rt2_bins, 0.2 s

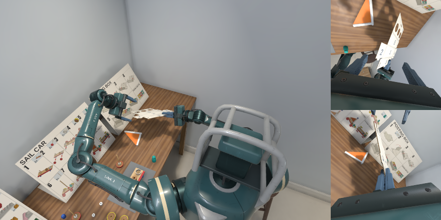R 548 53 939, 62 74 -28, 52 -11 85, 1. L 552 236 1018, 16 -65 -74, 71 -45 54, 98. Base. Camera -194 277 1730, 68 -21 -70, -29 -96 0

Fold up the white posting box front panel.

0 126 129 128 132 131 129 254 126 129 132 127 126 122 28 128 128 128
